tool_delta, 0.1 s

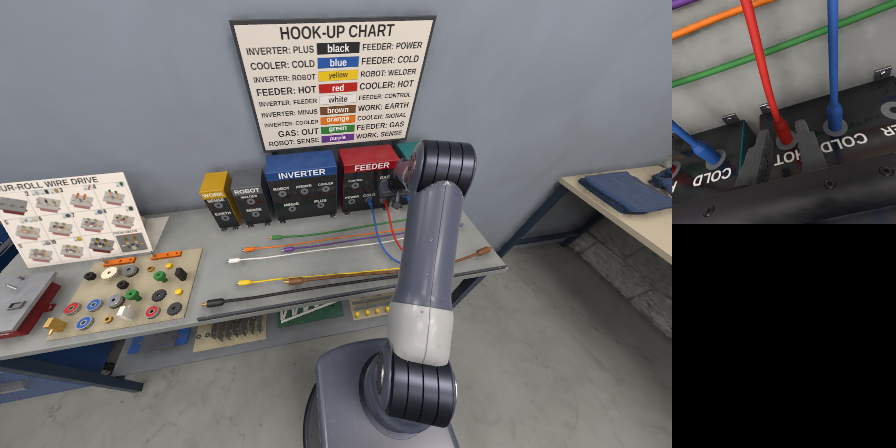R 209 624 698, -8 91 41, -98 -1 -17, 27. Base. Head -8 48. Camera 718, 0 74 67, 100 0 0

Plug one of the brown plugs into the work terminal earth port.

R520525474495500490500 B500500500
